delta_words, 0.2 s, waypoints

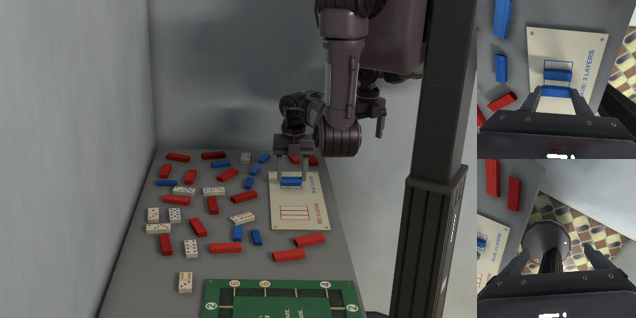R 379 707 1724, 0 100 0, 87 0 49, 110. L 154 768 1582, 0 100 -6, 100 0 -3, 59. Base. Camera 813, 0 41 91, 100 0 0

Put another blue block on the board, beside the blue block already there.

R right 0 L down 1 away 1 close 10 B500500500
